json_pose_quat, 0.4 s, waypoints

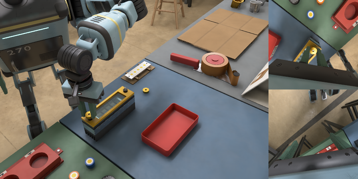R 394 -178 157, 0 0 -100, 0 100 0, 110. L 578 110 110, 1 0 -100, -65 -76 -1, 23. Base. Camera 1181 37 715, -70 27 -66, 40 91 -5
{"right": {"position": [0.394, -0.178, 0.157], "rotation": [0.000, 0.000, 1.000, 0.000], "gripper": 0.110}, "left": {"position": [0.578, 0.110, 0.110], "rotation": [0.002, -0.937, 0.349, -0.003], "gripper": 0.023}, "base": [0.000, 0.000, 0.000]}

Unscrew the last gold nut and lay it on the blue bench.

{"right": {"position": [0.394, -0.177, 0.157]}, "left": {"position": [0.577, 0.111, 0.109], "rotation": [-0.002, -0.996, -0.090, -0.002], "gripper": 0.019}}
